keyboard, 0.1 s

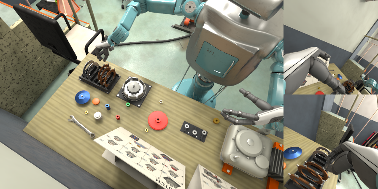R -243 795 635, -16 94 -30, -88 0 47, 10, tips 15 34 124, 23 59 125, 6 60 125. L 313 513 227, -70 26 67, 70 7 71, 96, tips 15 12 123, 21 -106 124, 4 -106 125. Base. Camera 977, -1 90 44, 100 1 0

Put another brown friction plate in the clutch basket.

R> f6 s1 k1 l2
